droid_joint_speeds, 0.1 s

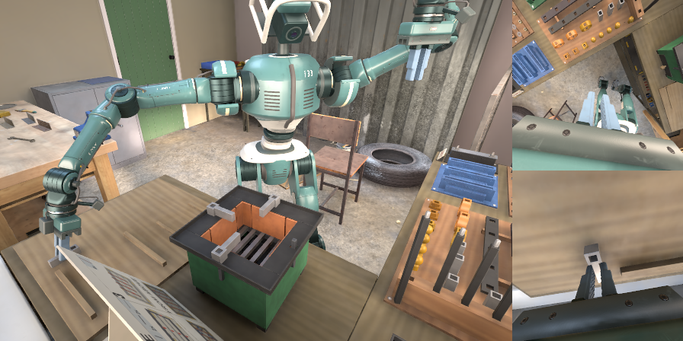R joints 95 84 -128 63 -83 45 28, 376 -714 33, 21 -23 -95, 73 68 0, 11. L joints 136 49 -98 97 -56 113 -128, 379 248 451, 0 1 -100, -1 -100 -1, 13. Torso joints 423. Base. Camera 1016 -297 574, -86 17 -48, 20 98 -2

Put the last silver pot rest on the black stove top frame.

[0.25, 0.18, 0.14, 0.17, -0.31, 0.30, 0.07, 1.00, 0.01, 0.01, 0.00, 0.01, 0.00, 0.00, 0.00, 0.88, 0.001, 0.000, 0.000, 0.00]
